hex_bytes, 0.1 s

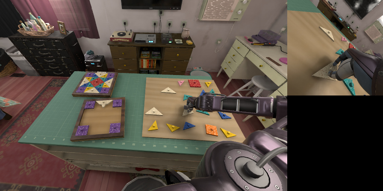R 260 537 384, 0 100 0, 8 0 100, 9, tips 13 24 105, 13 56 105, 6 37 62, -8 34 55, -18 33 50. Base. Head -28 48. Camera 1420, 0 74 67, 100 0 0

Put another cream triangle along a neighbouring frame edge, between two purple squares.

800800800800800800F6B7FF8108008007F4800800800800800800800800800800800800800800800
